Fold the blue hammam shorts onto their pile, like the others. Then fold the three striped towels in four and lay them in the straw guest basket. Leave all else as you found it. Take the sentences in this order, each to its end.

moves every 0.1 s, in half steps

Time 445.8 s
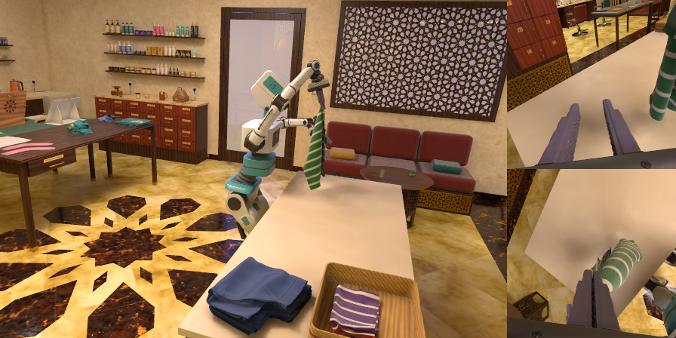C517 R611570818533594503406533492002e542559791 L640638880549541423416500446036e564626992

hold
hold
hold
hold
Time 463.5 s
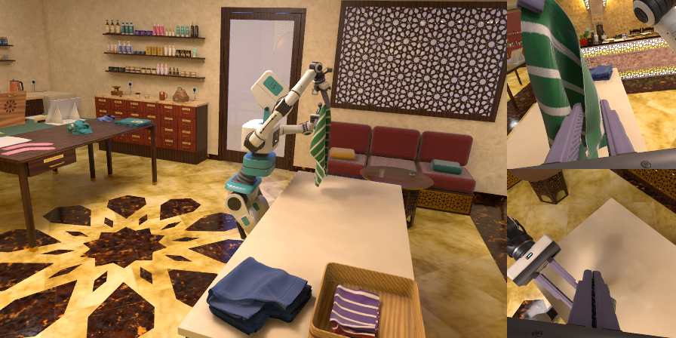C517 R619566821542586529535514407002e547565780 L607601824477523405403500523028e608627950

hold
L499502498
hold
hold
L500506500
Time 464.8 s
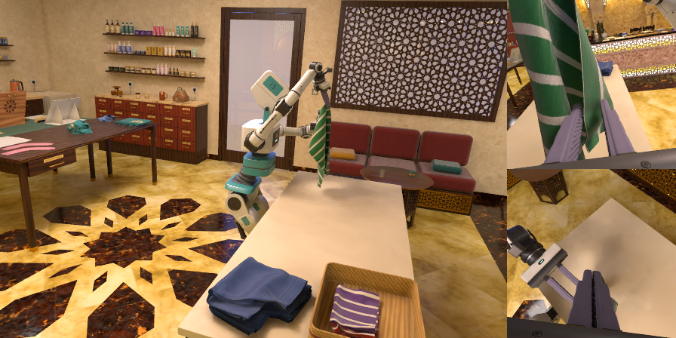C517 R619565821542586529535514407002e547565780 L608614823478522405403500523028e607634951

L502536503
L502536506
L502532506
L503524505
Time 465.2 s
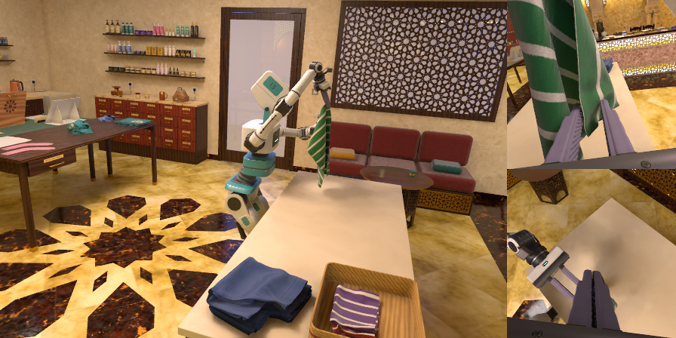C517 R619565821542586529535514407002e547565781 L608621824478522405403500523028e605638954

L502516503
hold
hold
hold
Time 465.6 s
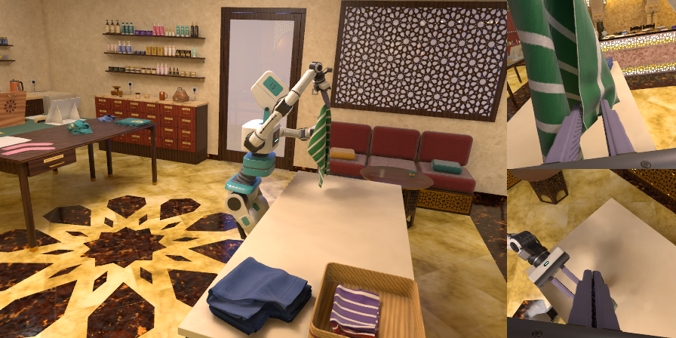C517 R619565821542586529535514407002e547565781 L608623824478522405403500523028e605639954

hold
hold
hold
hold
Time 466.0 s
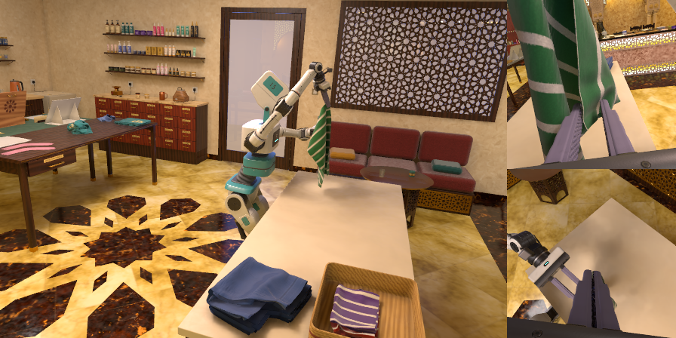C517 R619565821542586529535514407002e547565781 L608623824478522405403500523028e605639954

hold
hold
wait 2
L500500500500500500490
L500500500500500500490
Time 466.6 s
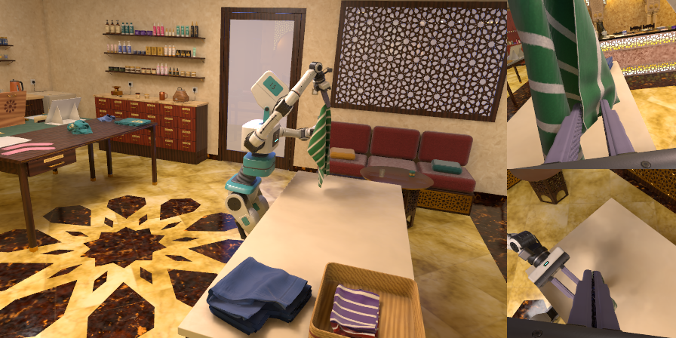C517 R619565821542586529535514407002e547565781 L608623824478522405403500523028e605639954

L500502500500500500490
L500500500500500500491
L500500500500500500491
L500500500500500500495
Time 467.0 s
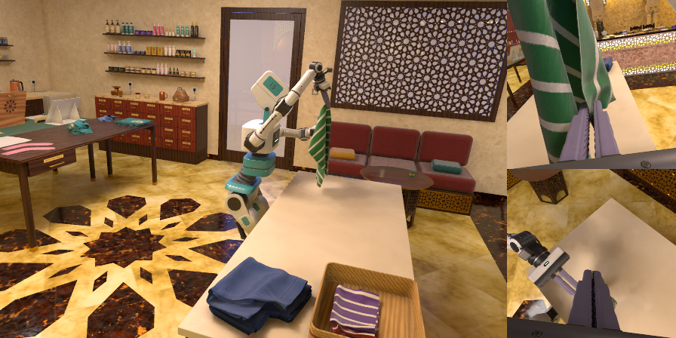C517 R619565821542586529535514407002e547565781 L608623824478522405403500523008e605639954

hold
hold
hold
hold
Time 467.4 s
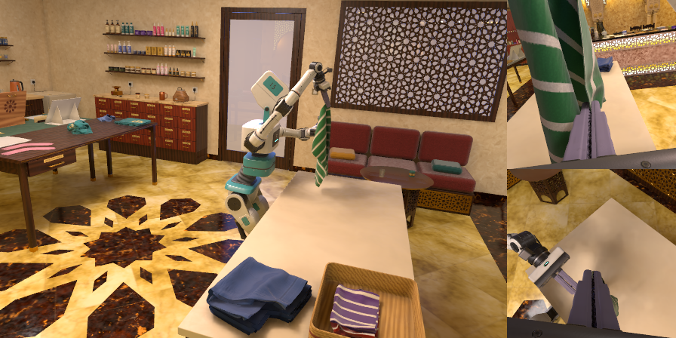C517 R619565821542586529535514407002e547565781 L608623824478522405403500523002e605639954

hold
hold
hold
hold
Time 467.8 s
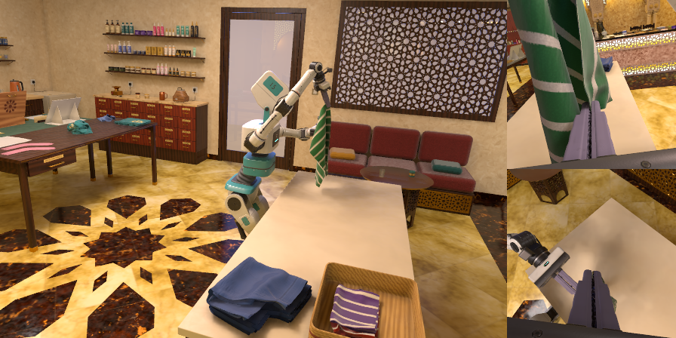C517 R619565821542586529535514407002e547565781 L608623824478522405403500523002e605639954

hold
hold
hold
hold
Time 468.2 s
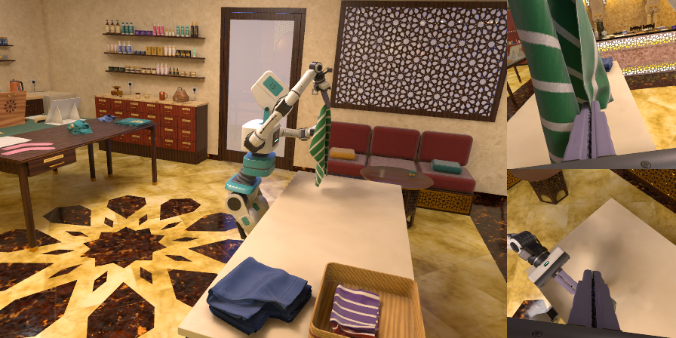C517 R619565821542586529535514407002e547565781 L608623824478522405403500523002e605639954

hold
hold
hold
hold
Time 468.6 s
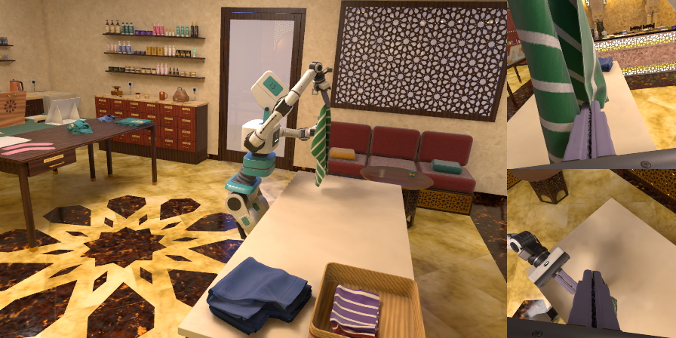C517 R619565821542586529535514407002e547565781 L608623824478522405403500523002e605639954

hold
hold
hold
hold
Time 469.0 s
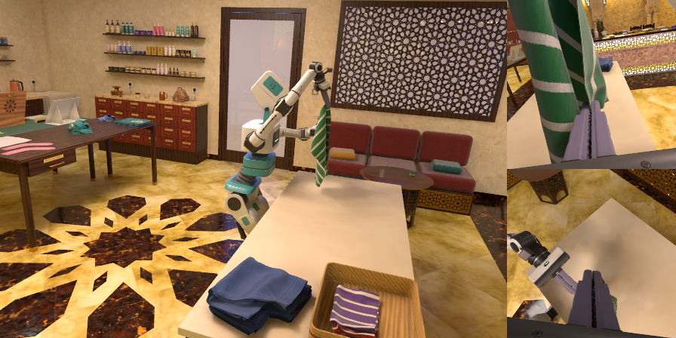C517 R619565821542586529535514407002e547565781 L608623824478522405403500523002e605639954

hold
hold
hold
hold
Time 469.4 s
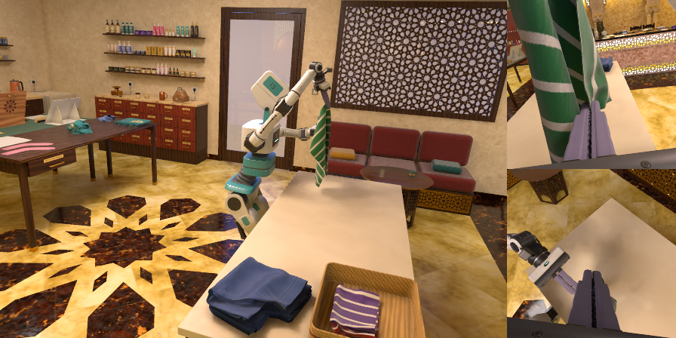C517 R619565821542586529535514407002e547565781 L608623824478522405403500523002e605639954

hold
hold
hold
hold
hold
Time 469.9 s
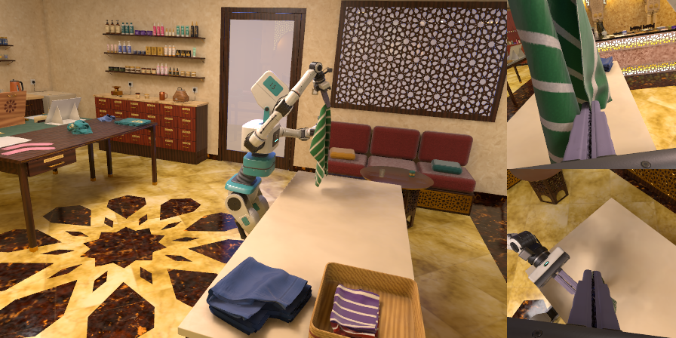C517 R619565821542586529535514407002e547565781 L608623824478522405403500523002e605639954

hold
hold
hold
hold
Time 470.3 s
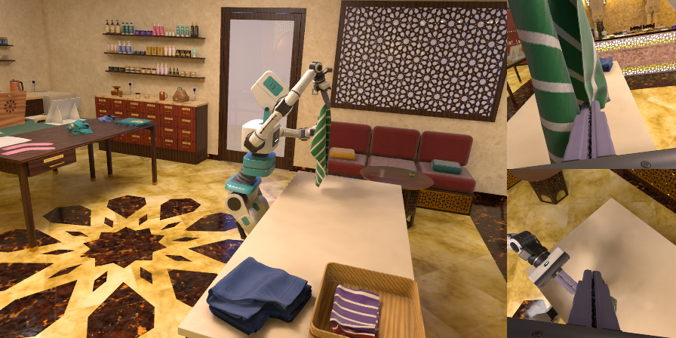C517 R619565821542586529535514407002e547565781 L608623824478522405403500523002e605639954

hold
hold
hold
hold
hold
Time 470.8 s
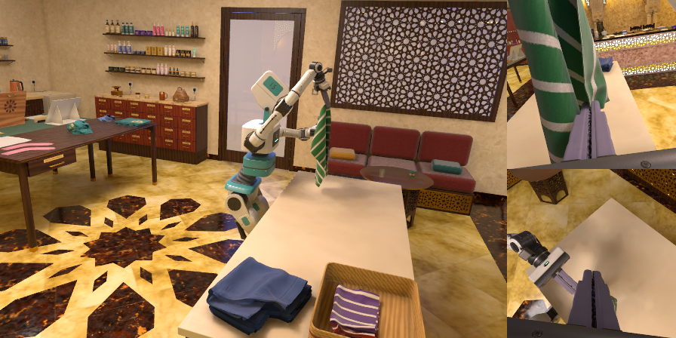C517 R619565821542586529535514407002e547565781 L608623824478522405403500523002e605639954

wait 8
L501500502
R500500497503502500500 L501498504502500499500
R499500496503504500500 L502498506502500496500
R498500494503508500500 L502496506503500493500
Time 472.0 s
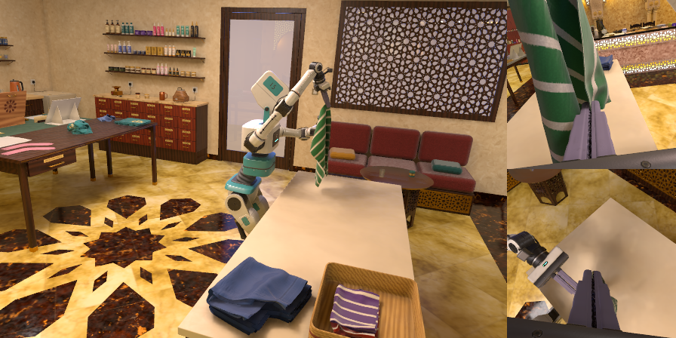C517 R619566821543586529533515407002e547565780 L609623825478524405403501523002e605639955

R497500492504510502500 L504494509504500492500
R496500488504514502500 L504492512506500491500
R497500485507516503500 L505492514507500490500
R496500483508520501500 L507490517509500489500
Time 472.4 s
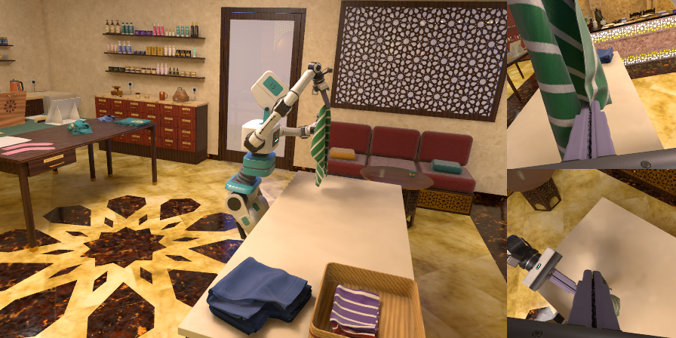C517 R618566818545585528522520404002e545565777 L610621828480530407403508523002e605636956

R493500480510522503500 L508488519510500486500
R492500479511524505500 L508486519511500485500
R492502479511528505500 L508484519512500482500
R493502476511530505500 L508482521512502482500
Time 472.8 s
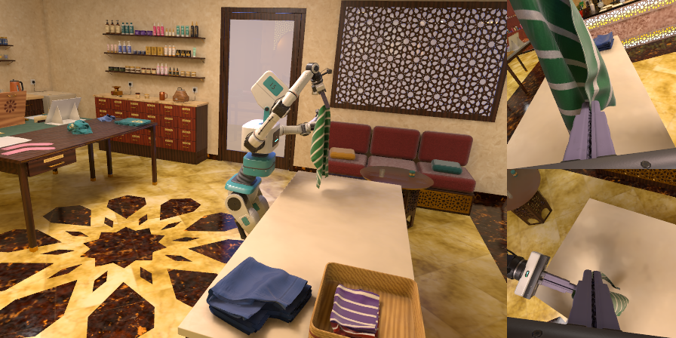C517 R617566813548584525502528404002e542566772 L612618832484540409405518524002e605630956

R493502476511530505500 L508480521513500481500
R493502476511530505500e479496481 L508480519513498481500
R491504477511530505500 L509478516515496482500
R491504477512530504500 L509476516516494484500
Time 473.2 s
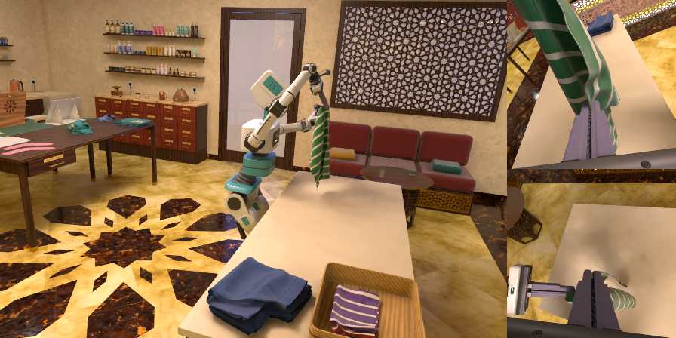C517 R615567808550584521479535409002e538565768 L614613836492550414407528525002e605622956

R493504476514530502500 L507474517516492484500
R493504476514530502500 L507474517514492485500
R492506479513530501500 L507472517514494485500e495454493
R491508480513530501500 L509472516516494484500
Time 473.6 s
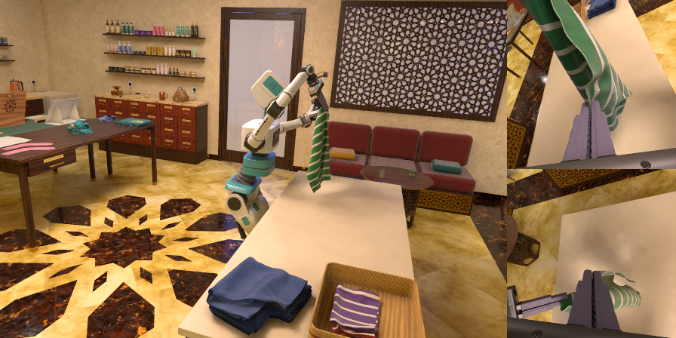C517 R613568804554582518462543418002e534567763 L615608840502559419409535524002e605613954

R489510478513530501500 L506472515516492484500
R489510478512530504500 L505472514516492484500
R491510480512530504500 L505472511516492484500
R491512480513530501500 L506472508516494484500
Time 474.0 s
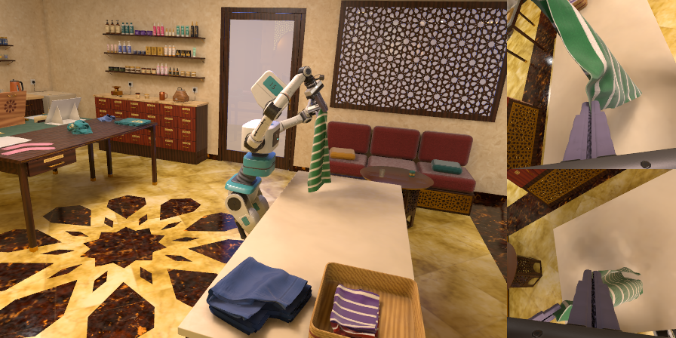C517 R611570799556582513444549434002e530568759 L616602843514567427413543523002e604603951

R491512480513530501500 L505474507514492485500
R489512478514530502500e475500486 L502476503514492485500
R489514481514530502500e475502486 L502476506516492484500
R489514481514530500500 L502476506516490484500
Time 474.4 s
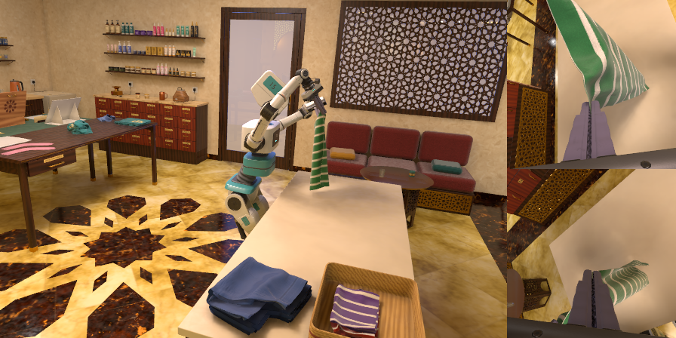C517 R609573795558581508430555453002e525568755 L617597844526572436417550524002e602594946

R489514481516528498500 L502476503514490485500
R487516482518526497500 L502476503514490485500
R486518483518528497500 L502476506514490485500
R486518483518528497500 L499478506515492487500
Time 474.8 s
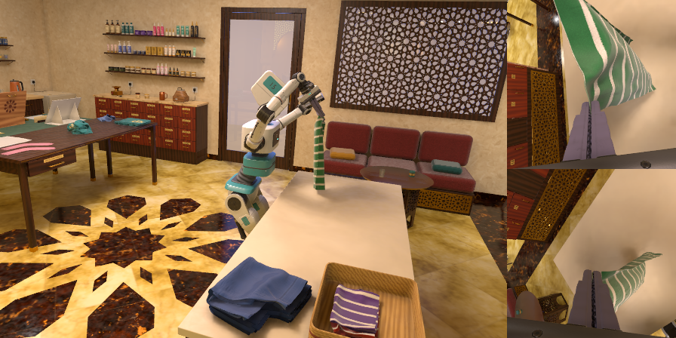C517 R606577790562579505424561480002e520571750 L617591845540575448422558524002e599586941

R487518485518526497500 L501478504515492487500
R488520486515522497500 L502480503514492485500
R489520488513520498500 L501482504511492488500
R489516491513518498500e493520480 L501484504510494490500
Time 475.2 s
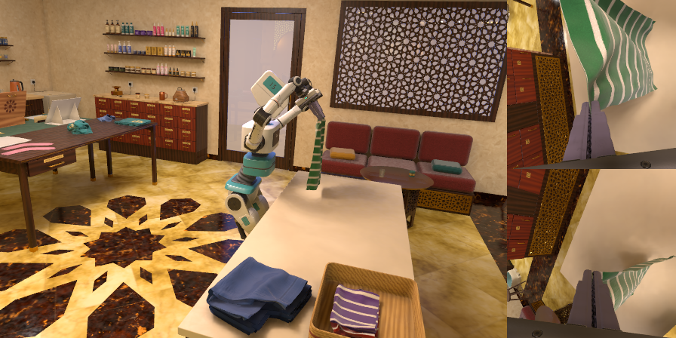C517 R603581787564576503423564500002e515575746 L618587846550576458426562525002e596579936

R490512493512516499500e496520483 L501488504509494491500
R491512491509514499500 L501490502507496493500
R493510493506512498500 L500492503505496494500
R495508496506508498500 L498492501504498495500
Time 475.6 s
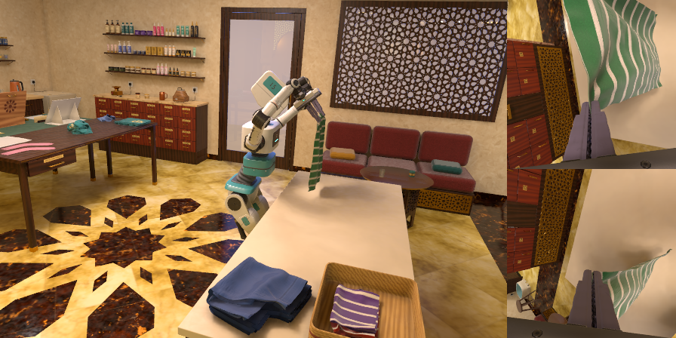C517 R601583786566575502425565510002e514578743 L618585847554575463428565526002e594576933

R498506497504506499500 L500496500503498498500
L501498502503498498500
hold
R498500501
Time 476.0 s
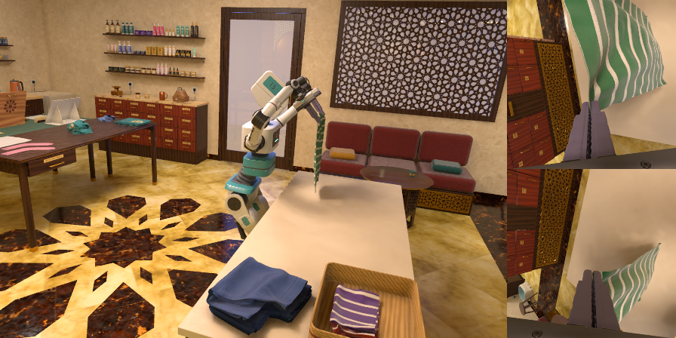C517 R601584786566575502425565513002e513578743 L618584847556575465429565526002e593575932

hold
hold
hold
hold
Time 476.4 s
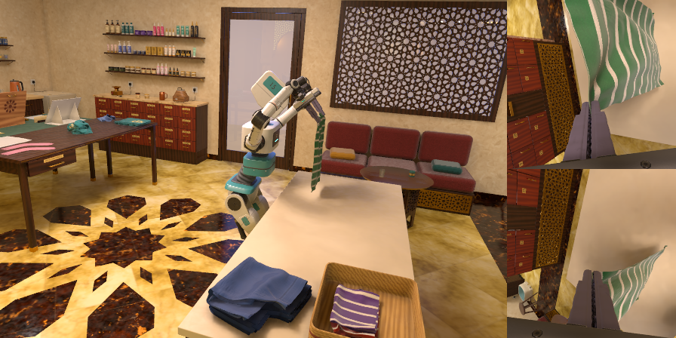C517 R601584786566575502425565513002e513578743 L618584847556575465429565526002e593575932

hold
hold
hold
hold
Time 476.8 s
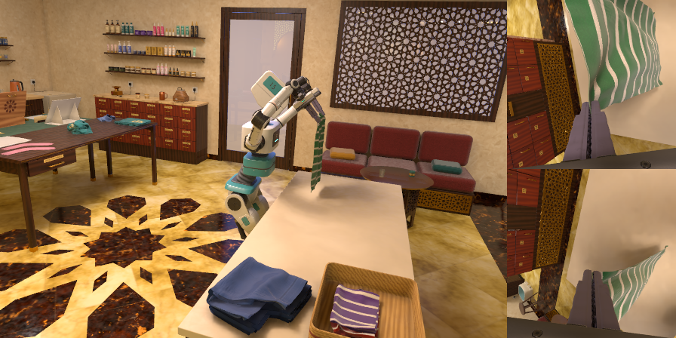C517 R601584786566575502425565513002e513578743 L618584847556575465429565526002e593575932

hold
hold
hold
hold
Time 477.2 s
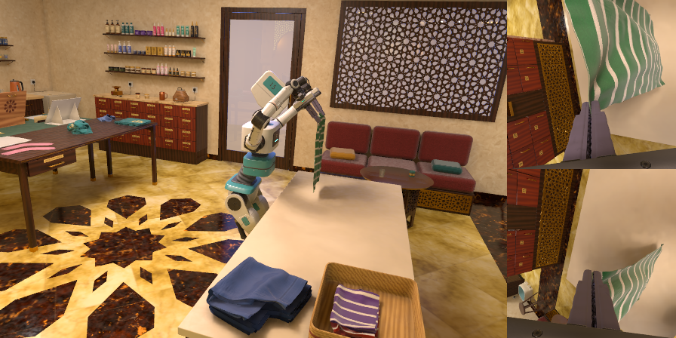C517 R601584786566575502425565513002e513578743 L618584847556575465429565526002e593575932

hold
hold
hold
hold
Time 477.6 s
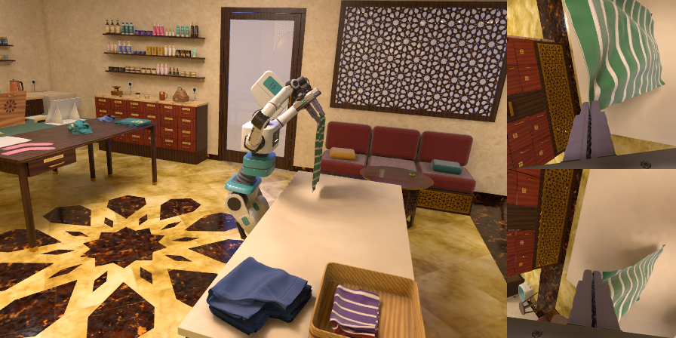C517 R601584786566575502425565513002e513578743 L618584847556575465429565526002e593575932

hold
hold
hold
hold
hold
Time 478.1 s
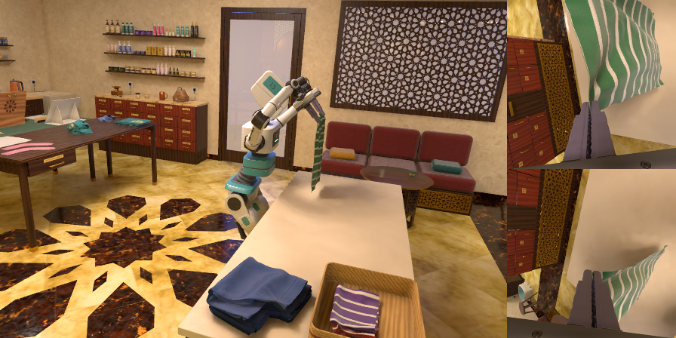C517 R601584786566575502425565513002e513578743 L618584847556575465429565526002e593575932

R502502499 L502502499
R505506497 L506506498
R509512496 L510512498
R512516496 L513516498e503504505
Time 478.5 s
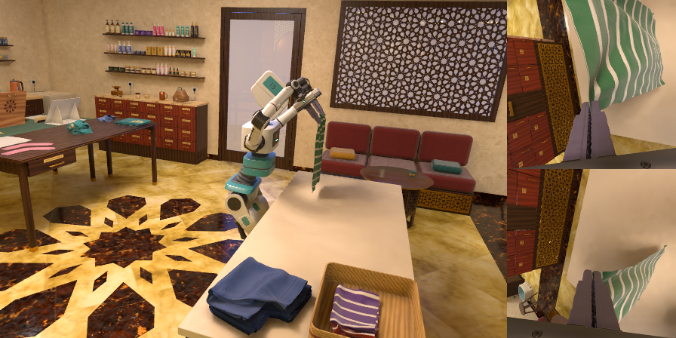C517 R602585785566575502425565513002e514579742 L619585846556575465429565526002e594575932

R517522496 L517520496e506506505
R523526494 L521524495e510512503
R529532492 L530534494503500500500e514516502
R535536490498500501500 L536538492
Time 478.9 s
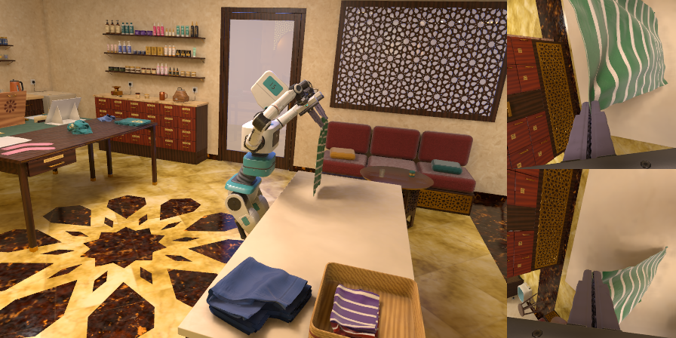C517 R607591784566575502425565513002e515581741 L624591845556575466429565527002e596578933

R539540490 L539540490
R544544489 L544542489
R547542487 L548542488
R550542487 L550542487
